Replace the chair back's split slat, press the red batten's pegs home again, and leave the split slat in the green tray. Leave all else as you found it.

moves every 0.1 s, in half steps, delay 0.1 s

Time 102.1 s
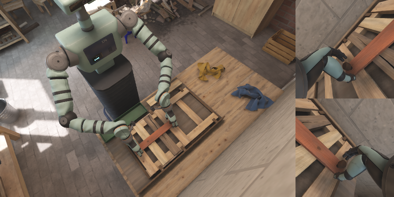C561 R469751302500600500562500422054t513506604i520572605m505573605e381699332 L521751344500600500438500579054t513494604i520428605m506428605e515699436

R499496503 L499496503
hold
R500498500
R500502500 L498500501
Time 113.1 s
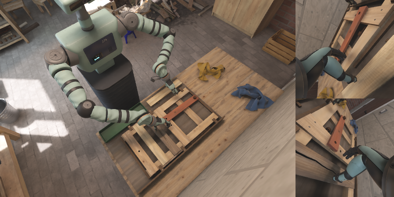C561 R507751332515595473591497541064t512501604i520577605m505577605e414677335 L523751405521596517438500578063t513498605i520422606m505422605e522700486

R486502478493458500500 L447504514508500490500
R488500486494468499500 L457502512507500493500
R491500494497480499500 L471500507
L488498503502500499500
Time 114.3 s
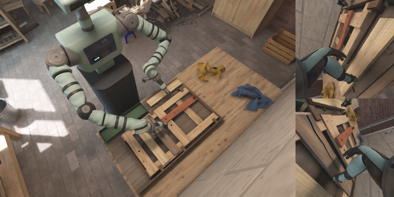C561 R505751329522594474578499563064t512501604i520577605m505577605e411684336 L514753407527594521438500578063t513498605i520422606m505422605e518707485

hold
hold
hold
hold
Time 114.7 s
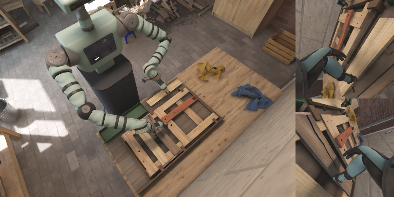C561 R505751329522594474578499562064t512501604i520577605m505577605e411684336 L514753407527594521438500578063t513498605i520422606m505422605e518707485

hold
hold
hold
hold
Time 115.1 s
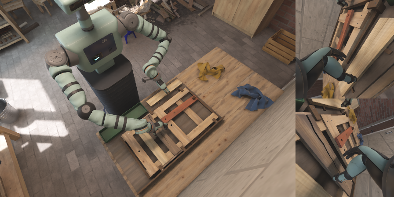C561 R505751329522594474578499562064t512501604i520577605m505577605e411684336 L514753407527594521438500578063t513498605i520422606m505422605e518707485

hold
hold
R498508501498500501500 L498512501
R498522501 L500526500
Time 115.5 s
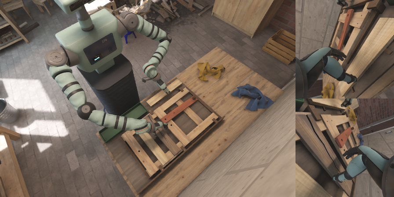C561 R505752329521594473578500562064t512501604i520577605m505577605e412684337 L514754407527594521438500578063t513498605i520422606m505422605e518707485

R498526501 L500532500
R497524499t500504500i500497500m500497500 L498534501t500498500i500502500m500503500e499502496
R498520501t500506500i500495500m500495500 L498530501t500496500i500504500m500505500
R497518499i500495500m500495500 L498522501t500496500
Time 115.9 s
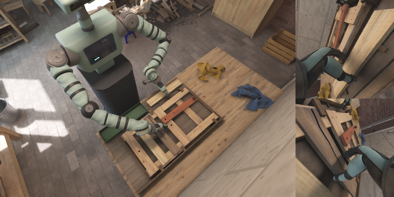C561 R505758328521594473578500562058t512504604i520575605m505575605e414689340 L514762407527594521438500578060t513497605i520424606m505425605e517708485

R497510502t500505500i500495500m500495500 L498512501t500496500i500504500m500505500
Rt500505500i500495500m500495500 Lt500496500i500504500m500505500
Rt500501500i500495500m500495500 Lt500496500i500504500m500505500
Rt500504500i499498500m500499500 Lt500501500i500504500m500500499
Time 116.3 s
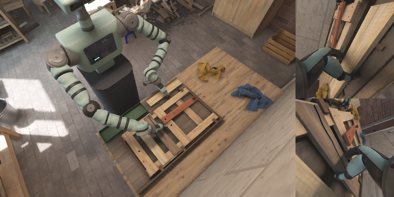C561 R505760329521594473578500563051t512506604i521570605m505570605e414690342 L515764407527594521438500578052t513494605i520429606m505430606e517709485

Rt501513500i499495500m500496500 Li500504500m500499500
Rt501521498i499492500m500492499 Lt500493500i500502500m500504500
Rt501522497i499490499m500491498 Lt501483499i500505500m500508499
Rt501521497i499488499m500489498 Lt501477497i499508499m500511498
R497494502 L497492499i499509499
R498478501 L497474499500504500500t501478497i499510499m500512498
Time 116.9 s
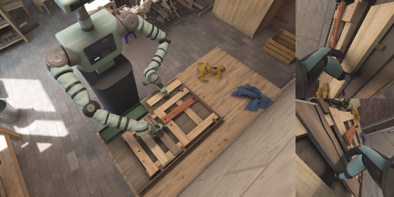C561 R505760329521594473578500562049t512509605i520570605m506570605e414690341 L514764407527594521438500578049t513492605i520430605m505430605e517709485

R494460499497502499500 L497452499500508500500
R476452499497510499500e470454455 L498430497500514500500
R455454497500518500500e455438443 L502414489500522500500
R433468494500526500500 L509420463500534500500
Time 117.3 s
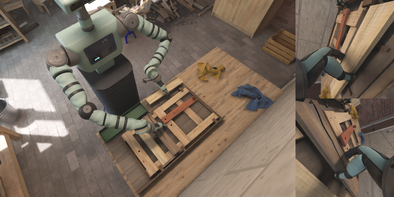C561 R502752328520594470581501558049t513509605i520570605m506570605e408680332 L515752406528594519445500583049t513492605i520430605m505431606e522702486

R417484495503534501500 L517440436502546499500
R410494498503536501500 L524460417502552499500
R408498499503538501500 L525478408500554500500
R411498500502544499500 L521486406498554501500e522460447
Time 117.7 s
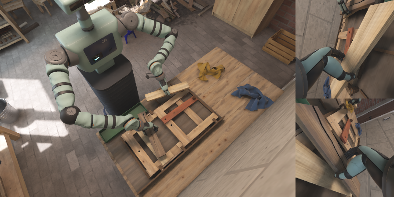C561 R484750327511594467593501536049t512509605i520570605m506570605e391674323 L519741391533594509477499597049t513492605i520430605m505430606e529692477

R414498505500546500500 L513488405497554499500
R418498514500548500500 L502490402497554499500
R425500521500550500500 L493494403498552501500
R435500529500550500500 L482498404498548501500
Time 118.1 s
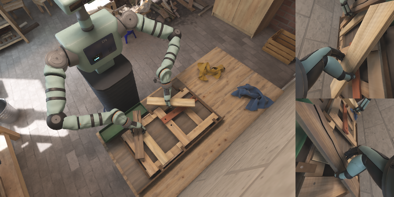C561 R465750328500594465600500501049t513509605i520570605m506570605e374684324 L522740369534594494518499598049t513492605i520430605m506430606e531685462

R443500533500550500500 L470500405498544501500
R450500541500552500500 L460502409499542498500
R453502546501552502500 L455504412499540498500
R460502551501550502500 L454504413500540500500
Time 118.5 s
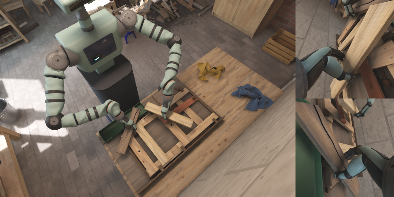C561 R452750336487594468593500462049t512509605i520570605m506570605e370694328 L515741348530594483550499587049t513492605i520430605m506430606e527683442

R465502552498548501500 L455508415500540500500
R470502552498546501500e517566547 L463528431498536501500
R475500548501542502500 L472548451497530499500
R481500539501532502500 L484552477499522498500
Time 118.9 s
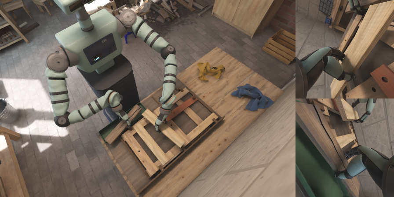C561 R445751346478594475573499432049t512509605i520570605m506570605e372709339 L506746330523594476573500569049t513492605i520430605m506430606e513687425

R487502531499522503500 L493542497500512500500
R493500519 L496522505
L499506506
R501498504501500502500
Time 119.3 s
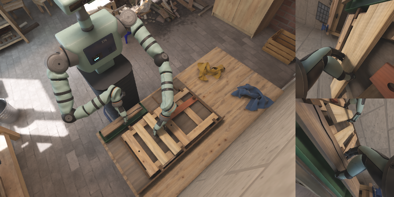C561 R442751351474594478563499422049t513509605i520570605m506570605e372715345 L505753328521594473578500563049t513492605i520430605m506430606e508691422

R499498503
R499498503500500500500
hold
hold
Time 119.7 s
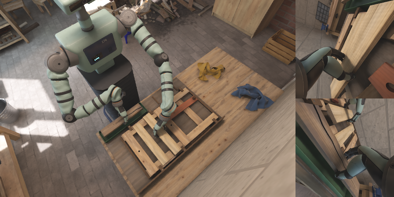C561 R442751351473594478563500422049t513509605i520570605m506570605e373715345 L505753328521594474578500563049t513492605i520430605m506430606e508691422

hold
R501496504
L501494504
hold
R499498503
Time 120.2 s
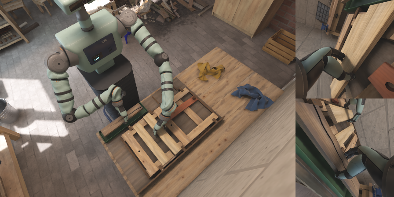C561 R442751351473594478563500422049t513509605i520570605m506570605e373715345 L505753328521594474578500563049t513492605i520430605m506431606e509691422

hold
R499496503
R499500503 L498502504502502496500
R498508501 L498510501505504489500
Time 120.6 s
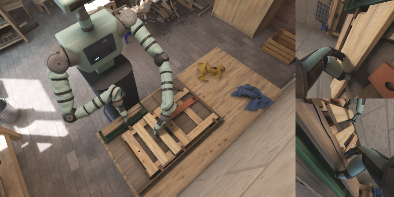C561 R442752352473594478563500422049t513509605i520570605m506570605e373715345 L505754329522594474578499562049t513492605i520430605m506431606e508691422

R498514501502500499500 L498514501504502488500
R498514501 L498516501503500491500t499479497i500510499m499512497
R498510501 L497514502504500495500
R499508503 L498510504
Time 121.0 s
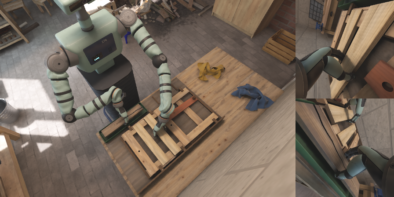C561 R442756351473594479563500422049t513509605i520570605m506570605e372715345 L505758328528593477578491561049t513492605i520431605m505431606e505691419

R499506503 L498504504
R501506502e507494496 L496500508
R501506502e507494496 L494502506
R501506502e505498497 L493500500t502478496
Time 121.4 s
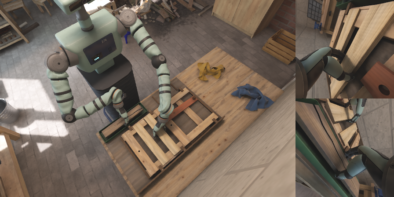C561 R442758351473594479563500422049t513509605i520570605m506570605e373714344 L505760329529593477578491561049t512492605i520431605m505431605e505692419

R499504503e503498498 L492498498498502501500
R497504502500502500500 L497500499494502506500
R497504502 L499502503492500510500
R499504503 L502502506493500507500
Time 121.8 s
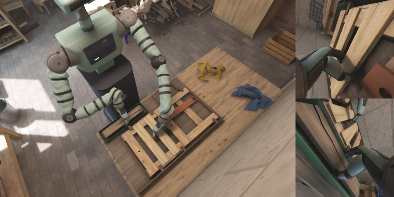C561 R442760351473594479562500422049t513509605i520570605m506570605e373714344 L505761328525593474579496561049t513493604i520431605m505432605e503693420

Rt501511499i500495500m499495499 L503502505496500505500t500489499i500504500m500505499
Rt500501500i500500501m500499500 Lt500501500i500501500m500500501
Rt500499500i500501500m500501500 L499498503i500499500m500499500
R500498500t500498500i500501500m500502500 Lt500501500i500498500m500498500
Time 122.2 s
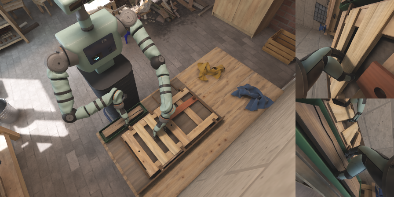C561 R442760352473594479562500422051t513508605i520572606m506571605e373714344 L505761328522594472579499561052t513495604i520430605m505430606e503694420

Rt500498500i500502500m500503500 Lt500501500i500498500m500498500
Rt500497500i500503500m500504500 Lt500502500i500497500m500497500
Rt500496500m501505500 Lt500506500i500493500m500493500
Rt500495500m501505500 Lt500505500
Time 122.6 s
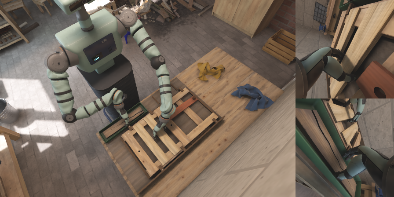C561 R443760351473594479562500422053t513507605i520574606m505572605e373714344 L505761328522594473579499561058t513497604i520426605m505426605e503694420

Rm501505500 Lt500503500
Rt499494500m501505500
R499490503t499494499m501505500 L499484503498498501500
R499474503 L499462503
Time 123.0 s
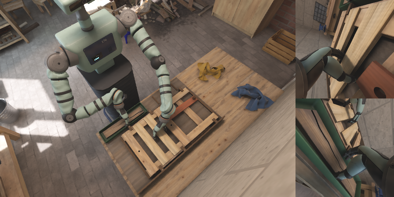C561 R443760351473594479562500422057t513505605i520575606m506575605e373715344 L505760328522593472579500562065t513500604i520422605m505422605e504694421

R504458502502500499500t500497499i500502499m499501500 L498438504499496503500t500494500i500505500m501505500
R514446503t501507500i499498500m499494500e513498498 L498416504499492503500
R530448502502500499500t501516500i499494500m499489499 L511412517501484504500t500497500i500501500m500501500
R546458500502500496500t500502500i500498500m500499500 L533430538502470511500t500492500i500503500m500503499e562456545
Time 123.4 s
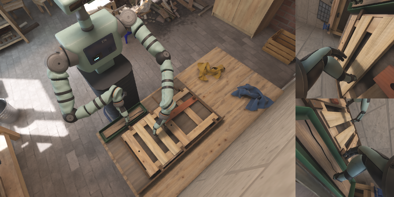C561 R446750351474595481562501422051t513509605i520573606m506571605e376715345 L506744330523594474574501568057t513495604i520426605m506426605e515687426

R560470500504500495500m500501500 L554456555501460516500t499499500i499500500m500501500
R573480502504500495500 L566484569502456518500t500494500i500504500m500504500
R579488503504500495500 L572500575502454518500t500502500i500501500m500500501
R579490503503500493500 L573502576502452518500t500502500
